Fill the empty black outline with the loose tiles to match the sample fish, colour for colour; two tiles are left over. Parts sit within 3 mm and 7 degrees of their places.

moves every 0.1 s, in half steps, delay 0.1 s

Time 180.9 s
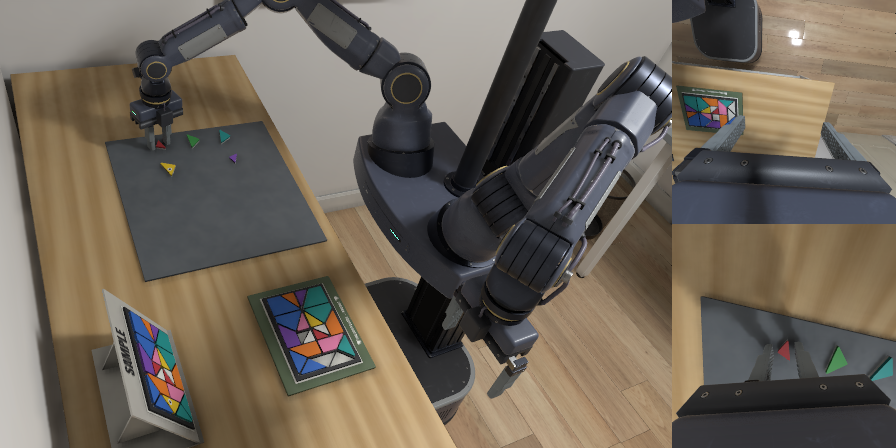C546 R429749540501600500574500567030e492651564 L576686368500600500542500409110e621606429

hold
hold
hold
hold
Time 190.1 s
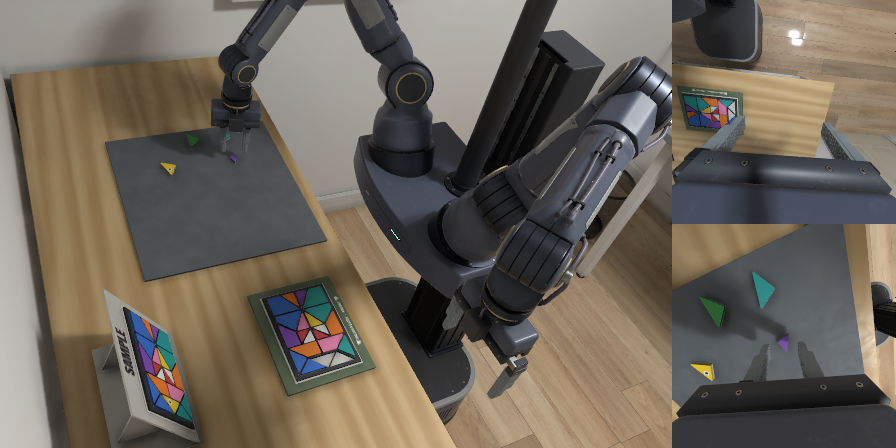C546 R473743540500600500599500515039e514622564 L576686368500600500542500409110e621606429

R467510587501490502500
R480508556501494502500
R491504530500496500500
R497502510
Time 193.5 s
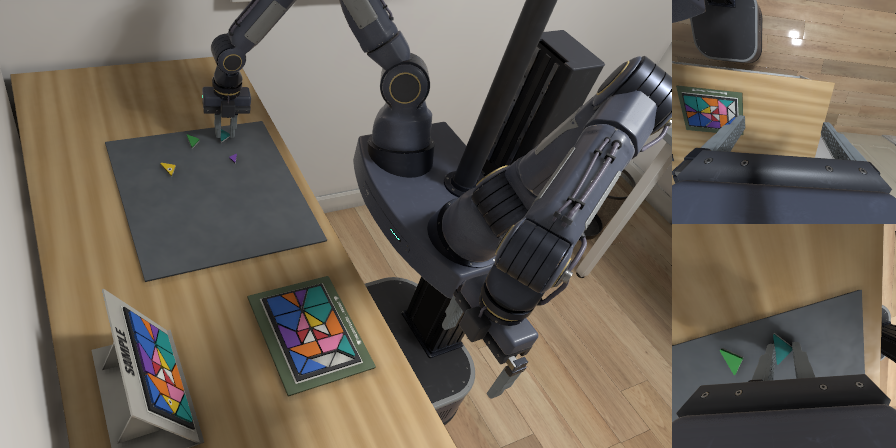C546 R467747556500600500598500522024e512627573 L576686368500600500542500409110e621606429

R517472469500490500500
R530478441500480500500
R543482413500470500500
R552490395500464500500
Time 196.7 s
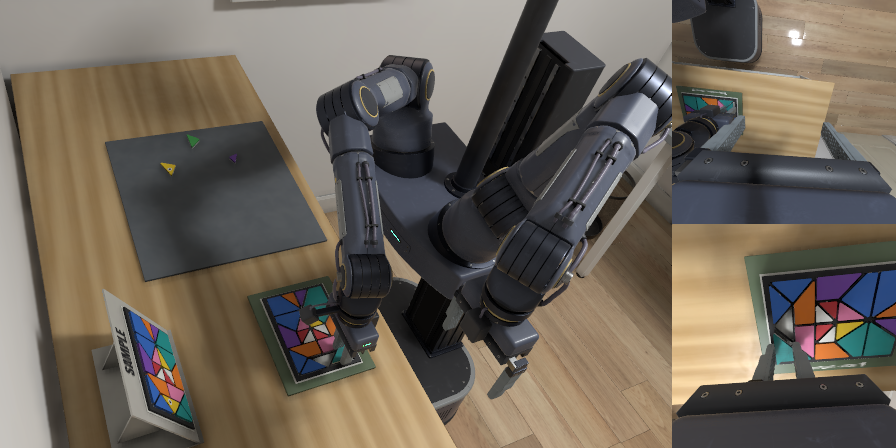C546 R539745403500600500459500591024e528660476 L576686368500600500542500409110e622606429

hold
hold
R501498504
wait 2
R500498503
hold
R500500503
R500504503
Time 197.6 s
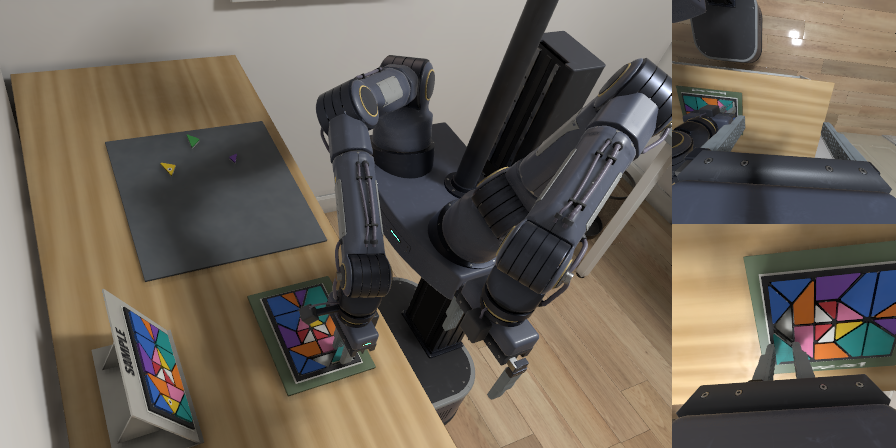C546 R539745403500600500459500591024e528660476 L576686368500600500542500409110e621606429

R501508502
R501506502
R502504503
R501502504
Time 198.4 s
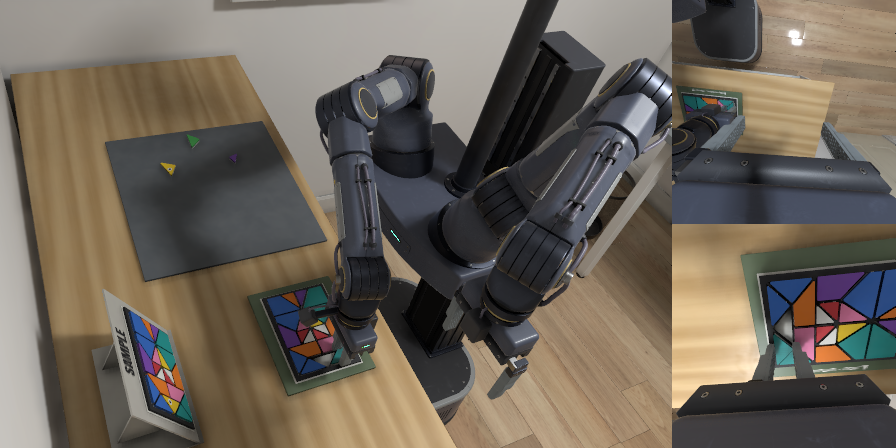C546 R539747403500600500460500592024e528661476 L576686368500600500542500409110e622606429

hold
R501498502500500500510
R500498503500500500506
hold
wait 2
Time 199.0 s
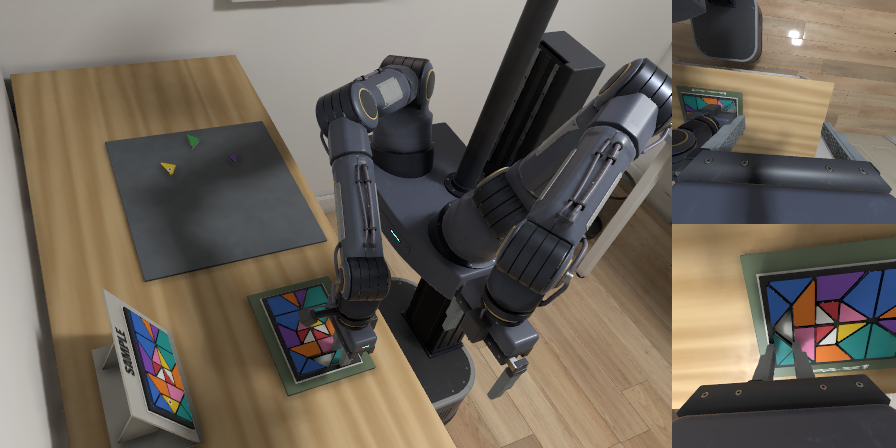C546 R539747403500600500460500592028e528661476 L576686368500600500542500409110e622606429

hold
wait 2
R501488502
R501476504
R491472515498504501500
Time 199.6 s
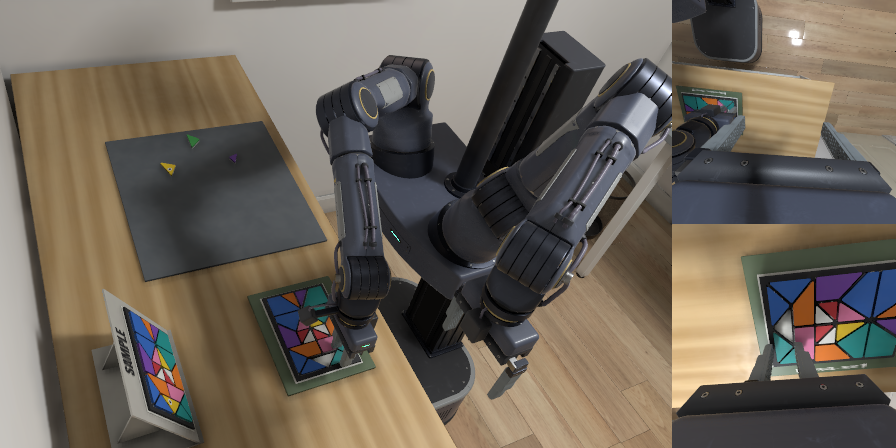C546 R539746403500600501460500592030e528661476 L576686368500600500542500409110e622606429

R478476530498508501509
R455482553500514500500
R438486574502522499500e442464559
R426490591500528500500
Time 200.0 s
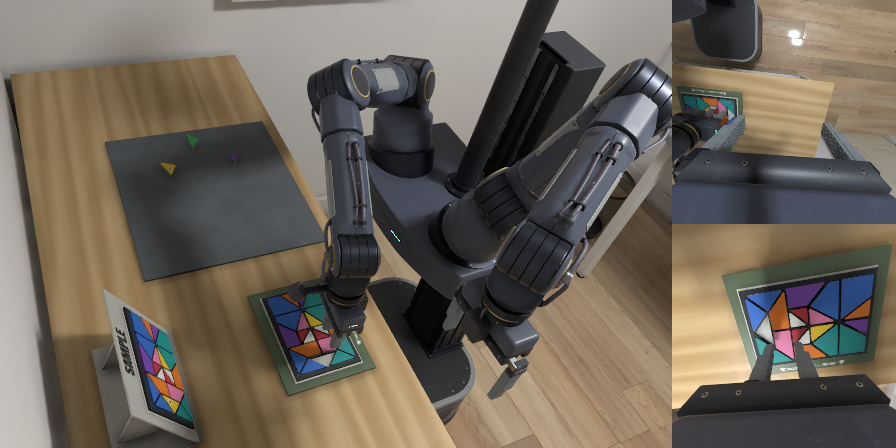C546 R531742411500600500468500595032e523654482 L576686368500600500542500409110e621606429

R421494597500530500500
R421498597500530500500
R417498598500530500500
R417498598500528500500
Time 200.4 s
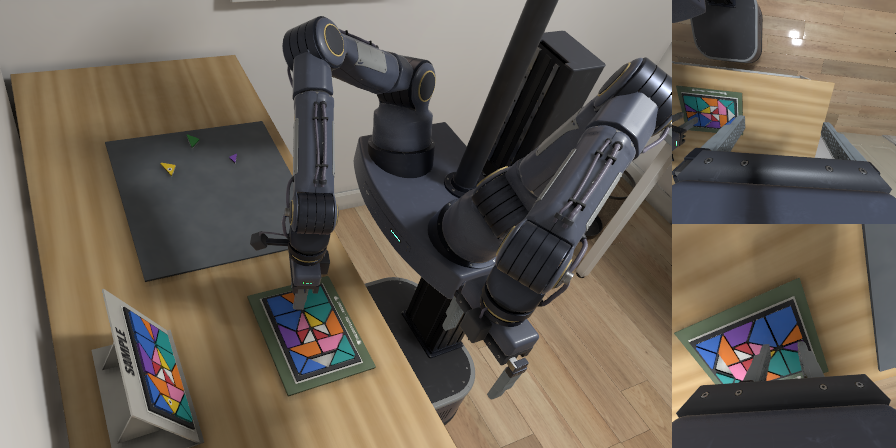C546 R514741432500600499490501600039e511645499 L576686368500600500542500409110e621606429

R417498601502530499500
R420500599502530499500
R421500597500530500500
R418498600500530500500
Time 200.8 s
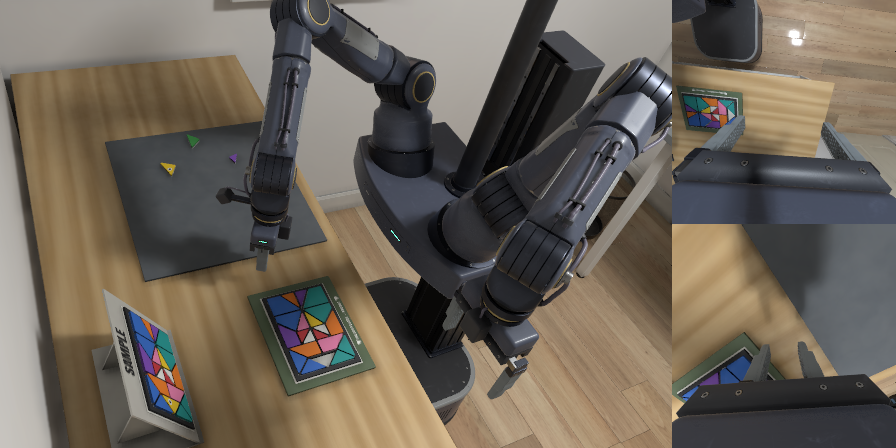C546 R496741454500600500513500599039e503639517 L576686368500600500542500409110e621606429

R418498600500530500500
R419498597501530502500
R419498597501530502500
R419500597500530500500
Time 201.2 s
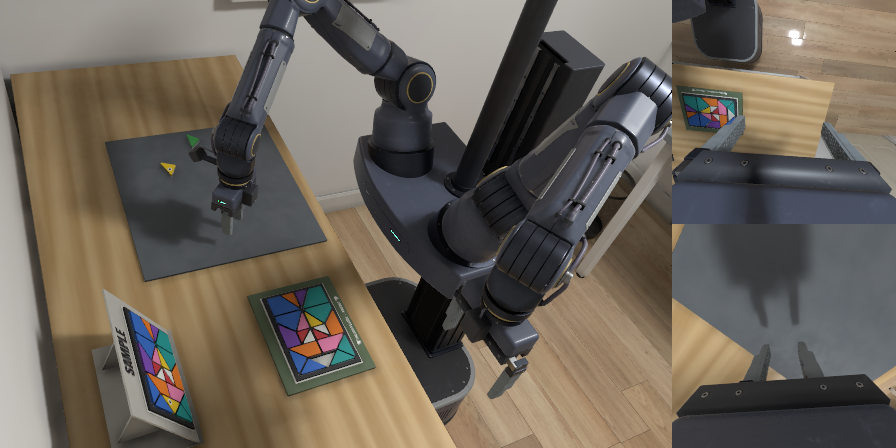C546 R478741475500600500536500593039e500636533 L576686368500600500542500409110e621606429

R420502599500528500500
R420504599500530500500
R419506597500530500500
R417508598500530500500
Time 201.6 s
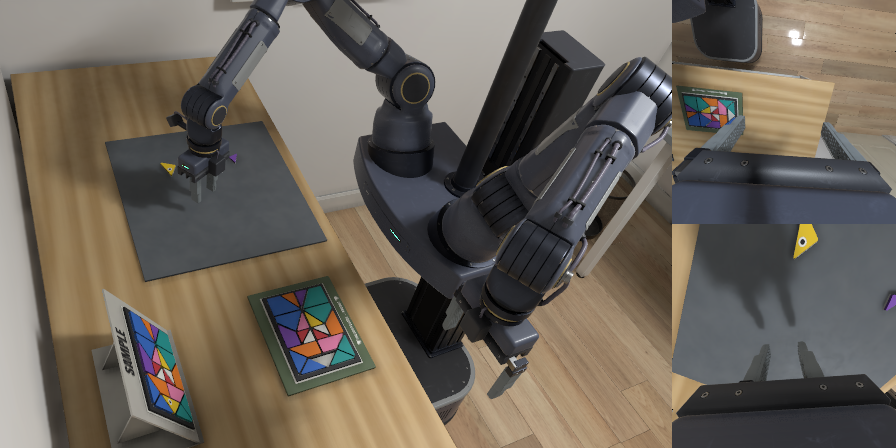C546 R460742497500600499556500583039e498636546 L576686368500600500542500409110e621606429

R420510599501530502500e483530546
R428512587501526502500e483530536
R443512570500520500500
R463508547500514500500
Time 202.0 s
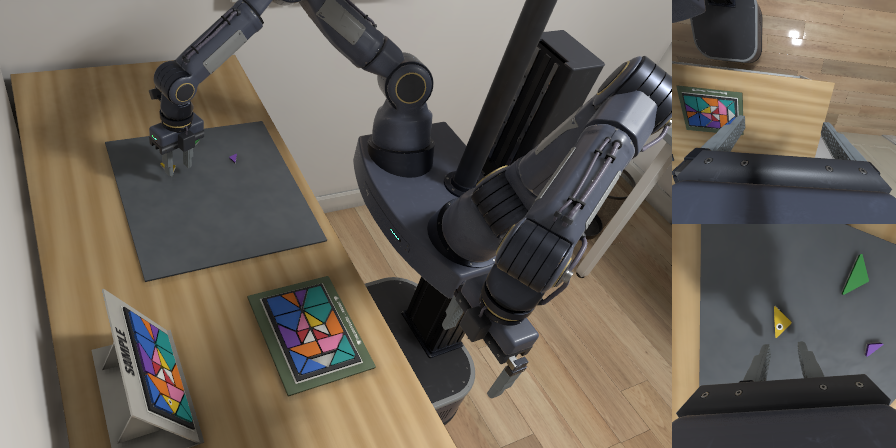C546 R443744517500600500572500569039e495642556 L576686368500600500542500409110e621606429

R481504525500508500500
hold
R500500503
R501500502501500502500
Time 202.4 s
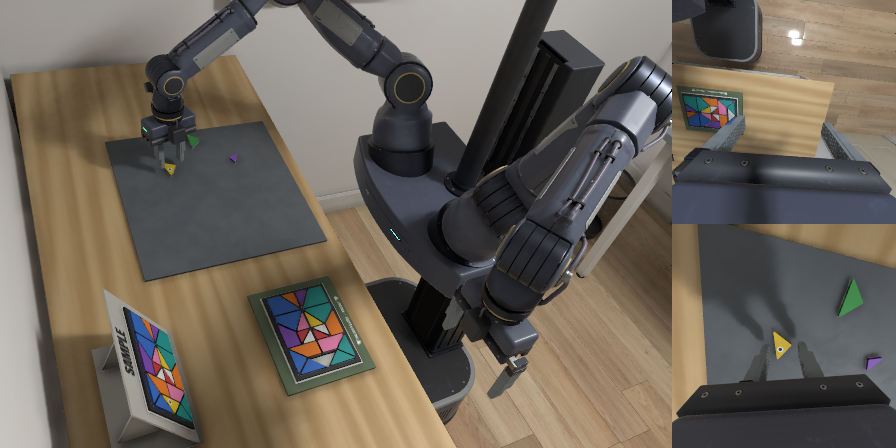C546 R439745521501600499576500565039e494644558 L576686368500600500542500409110e621606429

hold
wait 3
R502498499
R503498498
hold
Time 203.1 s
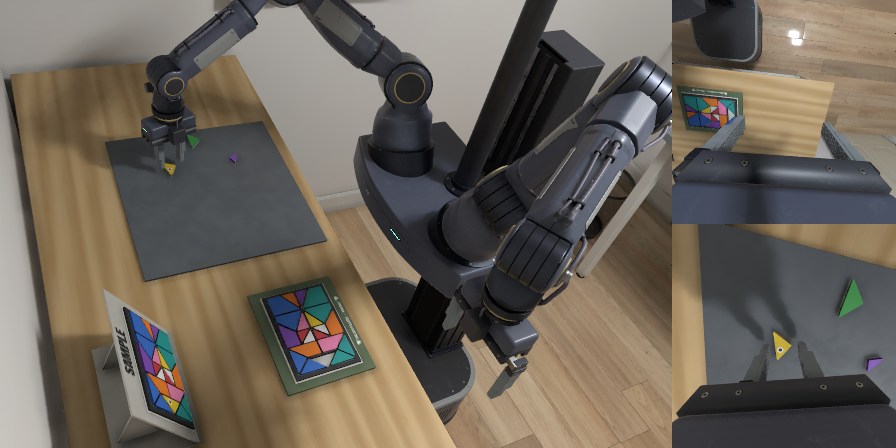C546 R439745521500600500576500565039e494644558 L576686368500600500542500409110e621606429

hold
hold
R502506499
R502512499
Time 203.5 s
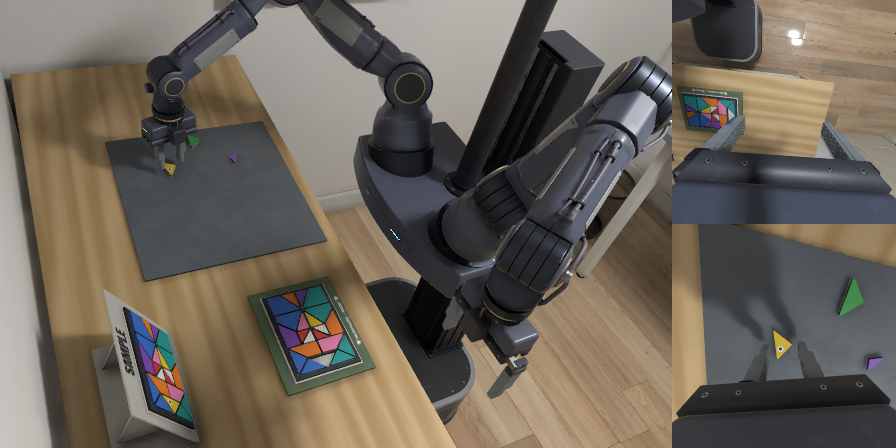C546 R439745521500600500576500565039e494644558 L576686368500600500542500409110e621606429

R502514499
R502512499
R500508500
R500504500
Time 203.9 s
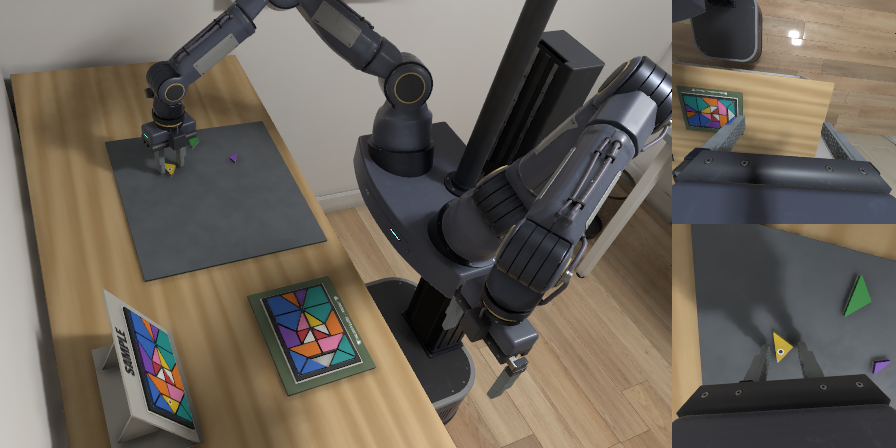C546 R439749521500600500576500565039e493646557 L576686368500600500542500409110e621606429

R501502502
hold
hold
R503498500500500500476
hold
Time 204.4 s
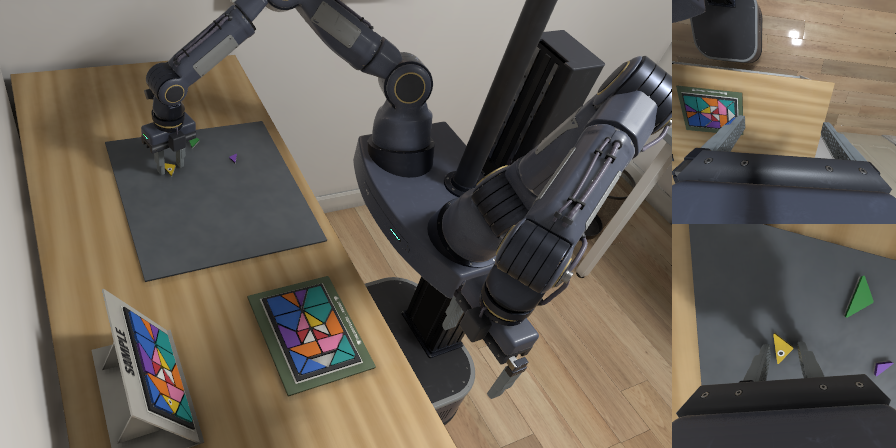C546 R439749521500600500576500565039e493646557 L576686368500600500542500409110e621606429

hold
hold
hold
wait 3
R501484502
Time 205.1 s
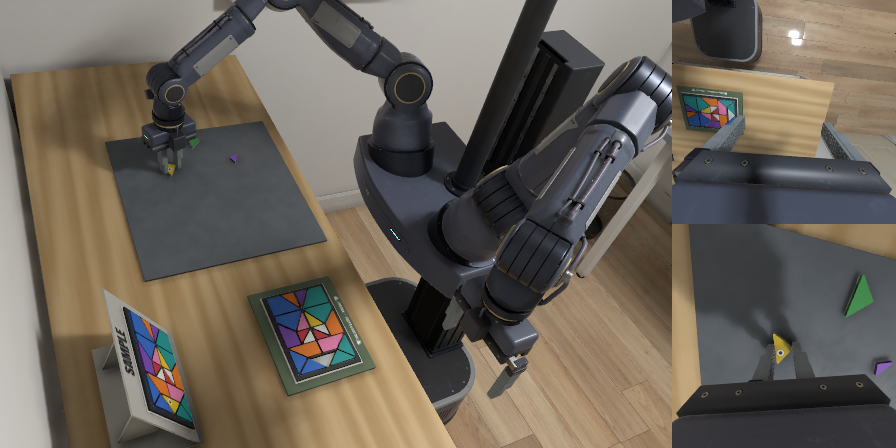C546 R439749521500600500576500565024e493646557 L576686368500600500542500409110e621606429

R502470499
R511468489500504500500
R523472474500512500500
R543478448500524500500
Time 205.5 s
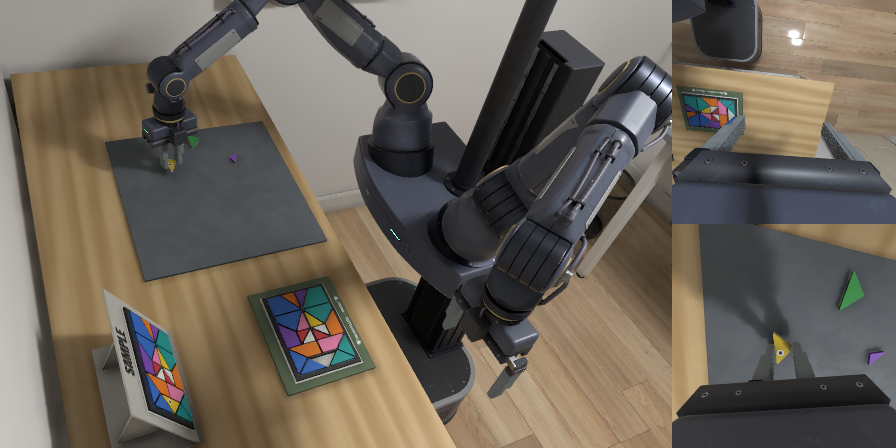C546 R441744519500600500577500564024e494643557 L576686368500600500542500409110e621606429

R560482425500534500500
R570490412500540500500
R575494405500542500500
R577496401499544498500
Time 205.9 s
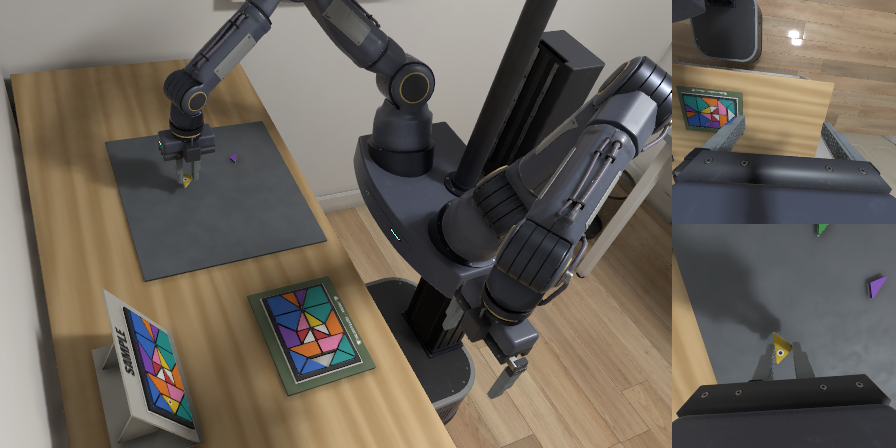C546 R454741502500600500591500541024e498637549 L576686368500600500542500409110e621606429

R577498404499544498500
R579500403500546500500
R577500404500546500500
R576498402500544500500
